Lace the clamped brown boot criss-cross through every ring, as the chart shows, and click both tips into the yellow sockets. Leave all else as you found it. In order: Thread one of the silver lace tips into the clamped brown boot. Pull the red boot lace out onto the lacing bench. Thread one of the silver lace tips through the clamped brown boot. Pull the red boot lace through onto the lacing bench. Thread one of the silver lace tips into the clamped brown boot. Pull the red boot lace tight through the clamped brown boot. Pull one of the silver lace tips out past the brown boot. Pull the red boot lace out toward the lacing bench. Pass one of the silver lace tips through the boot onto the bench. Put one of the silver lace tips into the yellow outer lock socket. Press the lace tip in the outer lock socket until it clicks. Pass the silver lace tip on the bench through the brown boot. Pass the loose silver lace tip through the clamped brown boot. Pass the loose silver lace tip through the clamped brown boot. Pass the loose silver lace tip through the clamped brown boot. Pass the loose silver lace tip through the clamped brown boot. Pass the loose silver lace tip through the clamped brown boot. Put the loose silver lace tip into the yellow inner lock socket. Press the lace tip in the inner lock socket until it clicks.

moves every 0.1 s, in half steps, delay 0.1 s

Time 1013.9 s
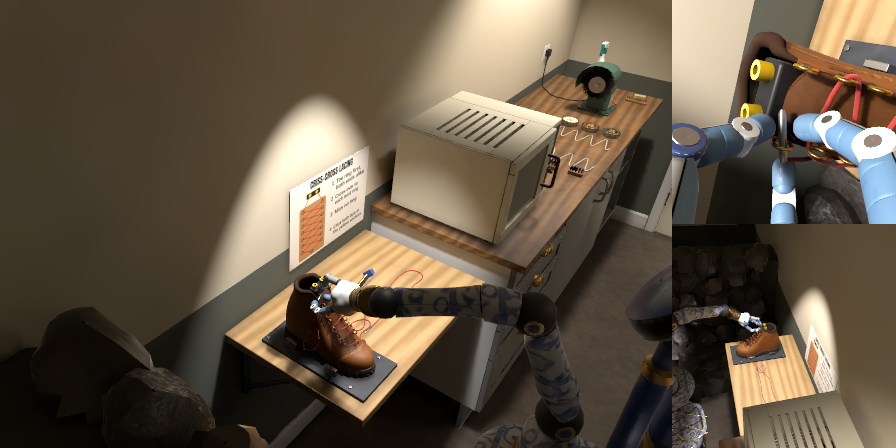C533 R500753552442550564524586455024t500485645i513509646m475514646e615709493

hold
hold
hold
hold
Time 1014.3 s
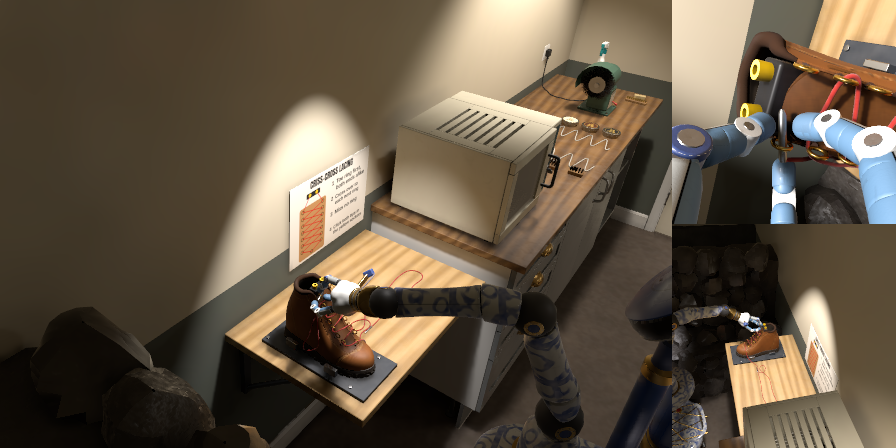C533 R500753552442550564524586455024t500484647i513508646m475514646e615709493

hold
R500500500502502500500
R500500500502506501500
R498500499504506501500
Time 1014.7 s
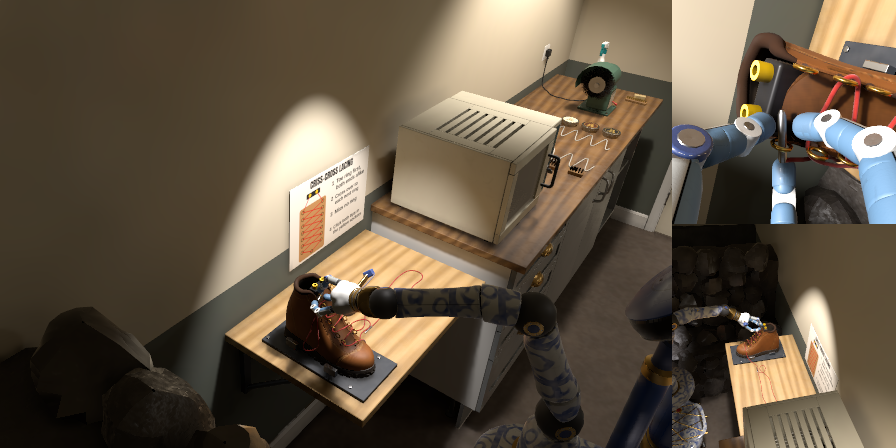C533 R500753552442549565523586455024t500484647i513508646m475514646e614709493

R498500499504506499500
R500500498504506499500
R500500500504506501500
R500500500504506501500
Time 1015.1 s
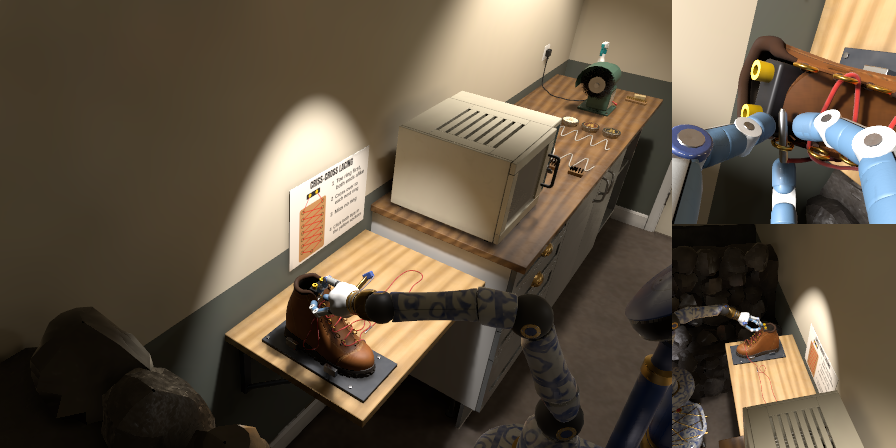C533 R500753552445547569521587456024t500484647i513508646m475514646e613709492

R498500499504506499500
hold
hold
hold
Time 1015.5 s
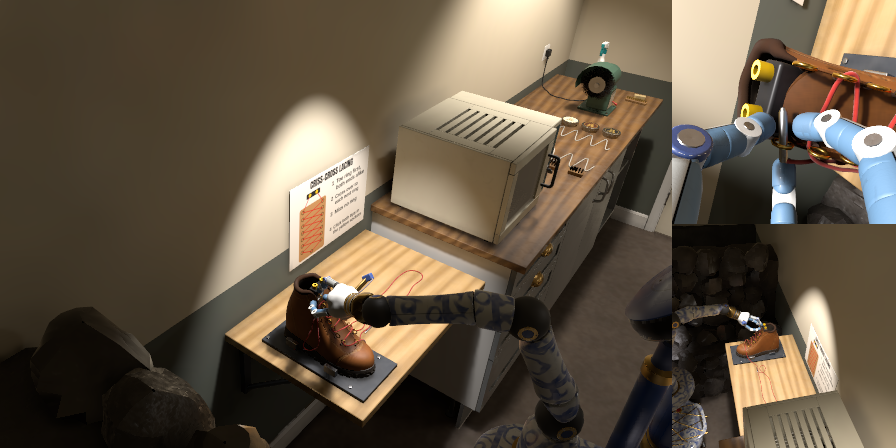C533 R500753552448546572520588458024t500484647i513508646m475514646e611710491

hold
hold
hold
hold
